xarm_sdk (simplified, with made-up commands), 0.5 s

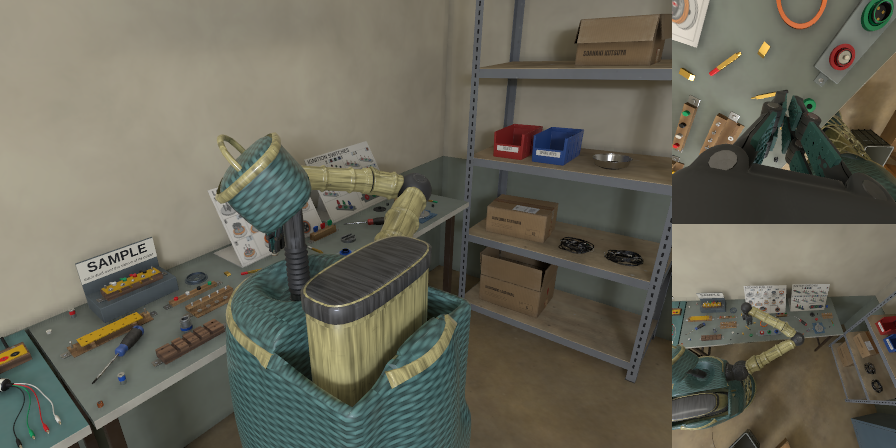R 503 -316 136, 0 1 -100, -96 -26 -1, 6. Base. Camera -514 489 735, 63 -67 -39, -75 -66 -6
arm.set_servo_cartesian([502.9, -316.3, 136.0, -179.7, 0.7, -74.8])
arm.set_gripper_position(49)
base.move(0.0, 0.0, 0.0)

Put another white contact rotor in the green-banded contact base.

arm.set_servo_cartesian([469.9, -441.5, 126.4, -180.0, 0.2, -74.8])
arm.set_gripper_position(31)
